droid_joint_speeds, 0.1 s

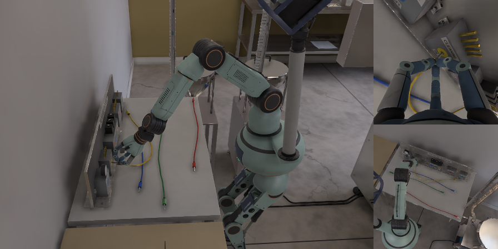R joints -19 38 99 88 -17 -10, 627 152 911, 62 -7 -78, 30 -90 32, 4, tips 0 -11 145, 8 5 144, -8 4 144. Torso joints 282. Base. Camera 437 1266 1856, -7 -82 -57, -100 7 2

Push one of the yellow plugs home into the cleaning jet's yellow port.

[0.00, 0.00, 0.00, 0.00, 0.00, 0.00, 0.94, 0.000, -0.028, 0.010, 0.024, 0.018, 0.008, -0.024, 0.017, 0.006, 0.000, 0.000, 0.000, 0.00]
